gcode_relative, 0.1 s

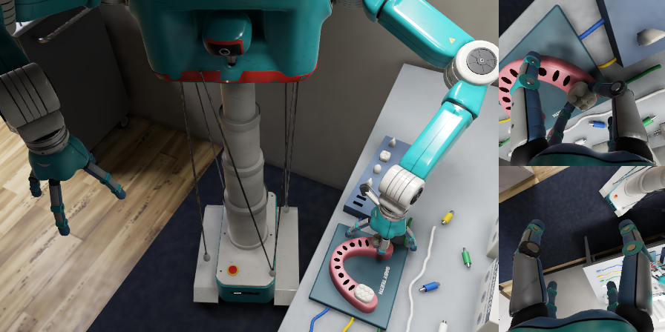R 556 -219 405, 0 0 -100, 0 100 0, 126, tips 0 -73 123, 72 0 123, 0 72 123, -72 0 123. L 426 368 61, 0 0 -100, -98 21 0, 29, tips 0 21 122, 76 0 122, 0 -21 122, -75 0 122. Base. Camera 982 114 988, -64 -6 -76, -5 100 -3

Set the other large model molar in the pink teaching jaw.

T2 G91 G1 X-0.1 Y-0.8 Z-2.3 A0.0 B0.0 C0.0 S13.9
